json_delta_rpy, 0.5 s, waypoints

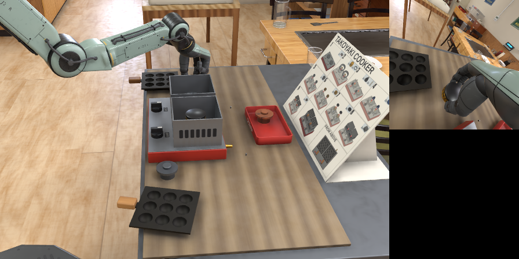R 752 91 72, 0 0 -100, 90 44 0, 48, tips 19 22 149, 31 89 150, 8 89 150, -13 50 68. Camera 95 -1100 719, 41 74 -53, 87 -49 0

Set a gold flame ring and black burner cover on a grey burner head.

{"arm": {"position": {"x": 0.0, "y": 0.0, "z": 14.0}, "rotation": {"roll": 0.0, "pitch": 0.2, "yaw": 0.0}, "grip": 0.29, "thumb": {"thumb_x": 2.4, "thumb_y": 31.8, "thumb_z": -8.1}, "index": {"index_x": -2.2, "index_y": -16.6, "index_z": -3.3}, "middle": {"middle_x": -0.1, "middle_y": -15.7, "middle_z": -4.4}, "ring": {"ring_x": 0.0, "ring_y": 0.0, "ring_z": -0.1}}}
